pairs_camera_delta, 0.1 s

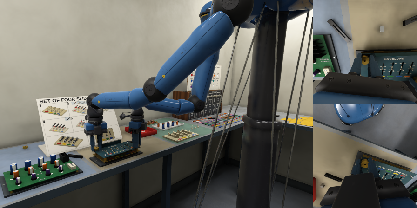R -99 202 988, -2 99 15, -27 14 -95, 22. L -285 208 930, -2 99 16, 86 -6 51, 22. Base. Camera 408, 2 -99 -15

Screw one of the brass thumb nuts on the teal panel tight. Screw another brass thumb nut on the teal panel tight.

R: position x=+0 y=+1 z=+0 rotation rx=-0.3 ry=+11.4 rz=+1.7 grip=-22 | L: position x=+0 y=+0 z=+0 rotation rx=-0.3 ry=+11.4 rz=+1.7 grip=-22
